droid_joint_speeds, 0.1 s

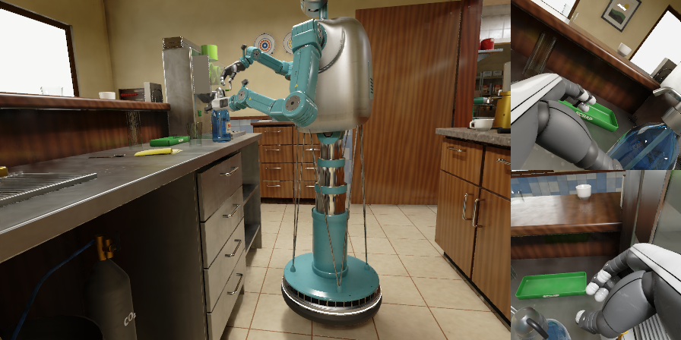R joints 85 35 -68 99 67 -63 85, 554 -40 1208, -3 67 -75, 99 -8 -11, 24, tips 15 27 124, 21 65 125, 4 66 125. L joints -7 31 -12 127 9 -30 101, 467 176 1060, 54 -80 -25, -83 -56 0, 96, tips 16 12 123, 21 -106 124, 4 -106 126. Torso joints 401. Base. Camera -274 1358 1026, 43 -89 -18, -90 -43 -4

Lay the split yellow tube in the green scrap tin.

[-0.74, 0.72, 0.30, -0.04, 0.94, 1.40, -0.80, 0.74, 0.000, 0.000, 0.000, 0.000, 0.000, 0.000, 0.000, 0.000, 0.000, 0.13, 0.43, 0.18, 0.32, 0.25, -0.33, 0.30, 0.00, 0.000, 0.000, 0.000, 0.000, 0.000, 0.000, 0.000, 0.000, 0.000, -0.002, 0.000, 0.000, 0.00]
